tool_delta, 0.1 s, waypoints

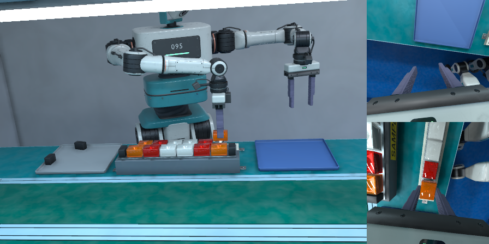R 104 583 1515, 0 100 0, 10 0 99, 45. L 441 520 1621, 0 100 0, -98 1 -17, 70. Base. Camera 659, -2 33 94, 100 7 0

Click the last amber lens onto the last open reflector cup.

R499499528500500501490 L500500500500500500500 B500500500
